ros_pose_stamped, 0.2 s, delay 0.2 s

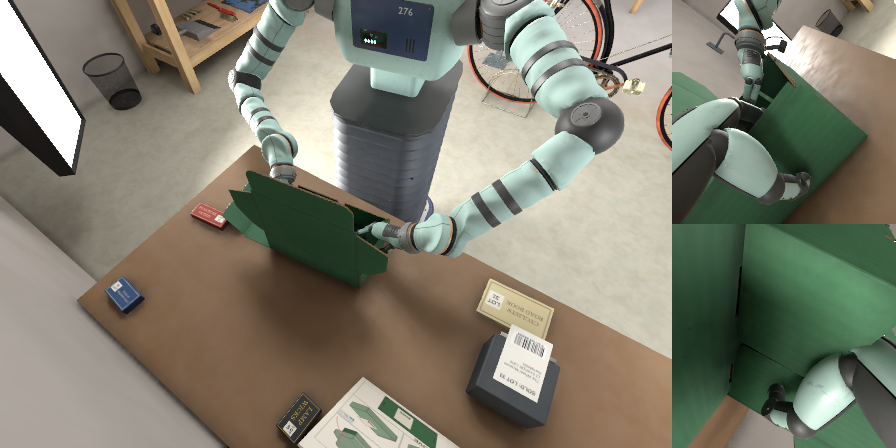R 517 -102 44, 89 -10 -44, 10 99 -3, 0, tips 15 28 91, 17 39 90, 5 39 51. L 469 125 35, 7 -26 -96, 7 96 -26, 36, tips 13 -20 104, 18 -69 105, 3 -69 105. Base. Camera 878 252 761, -49 -27 -83, -42 90 -5
right_pose: {position: {x: 0.5171, y: -0.1025, z: 0.0440}, orientation: {x: 0.032, y: 0.847, z: -0.040, w: 0.528}}
right_gripper: {position: 0.0000}
right_thumb: {thumb_x: 0.0150, thumb_y: 0.0279, thumb_z: 0.0913}
right_index: {index_x: 0.0167, index_y: 0.0393, index_z: 0.0902}
right_middle: {middle_x: 0.0050, middle_y: 0.0385, middle_z: 0.0506}
left_pose: {position: {x: 0.4693, y: 0.1254, z: 0.0347}, orientation: {x: 0.028, y: 0.990, z: -0.131, w: 0.040}}
left_gripper: {position: 0.0358}
left_thumb: {thumb_x: 0.0129, thumb_y: -0.0203, thumb_z: 0.1037}
left_index: {index_x: 0.0181, index_y: -0.0688, index_z: 0.1049}
left_middle: {middle_x: 0.0032, middle_y: -0.0686, middle_z: 0.1048}
base: {forward: 0.0000, left: 0.0000, turn_left: 0.000}

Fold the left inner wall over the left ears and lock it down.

right_pose: {position: {x: 0.5187, y: -0.1039, z: 0.0318}, orientation: {x: 0.033, y: 0.837, z: -0.039, w: 0.545}}
right_gripper: {position: 0.0004}
right_thumb: {thumb_x: 0.0167, thumb_y: 0.0469, thumb_z: 0.0792}
right_index: {index_x: 0.0199, index_y: 0.0272, index_z: 0.0792}
right_middle: {middle_x: 0.0055, middle_y: 0.0379, middle_z: 0.0530}
left_pose: {position: {x: 0.4710, y: 0.1302, z: 0.0289}, orientation: {x: 0.027, y: 0.990, z: -0.132, w: 0.039}}
left_gripper: {position: 0.0139}
left_thumb: {thumb_x: 0.0135, thumb_y: -0.0283, thumb_z: 0.1022}
left_index: {index_x: 0.0176, index_y: -0.0582, index_z: 0.1042}
left_middle: {middle_x: 0.0032, middle_y: -0.0615, middle_z: 0.1041}
